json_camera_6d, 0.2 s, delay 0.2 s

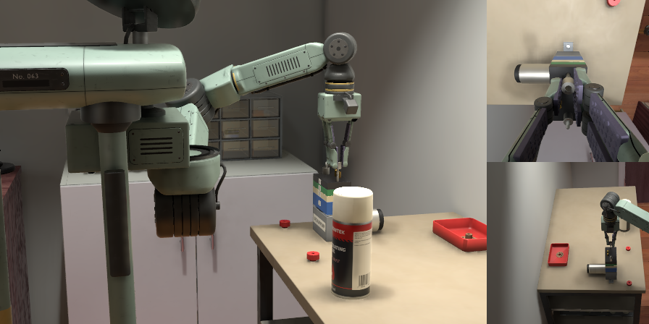R 213 -7 1513, 1 98 20, -98 5 -20, 14. Base. Camera 486, -1 -98 -20
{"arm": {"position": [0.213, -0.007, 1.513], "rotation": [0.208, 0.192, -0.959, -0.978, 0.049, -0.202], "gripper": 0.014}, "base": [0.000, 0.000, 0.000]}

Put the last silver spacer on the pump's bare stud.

{"arm": {"position": [0.213, 0.012, 1.517], "rotation": [0.210, 0.191, -0.959, -0.978, 0.051, -0.204], "gripper": 0.000}, "base": [0.000, 0.000, 0.000]}
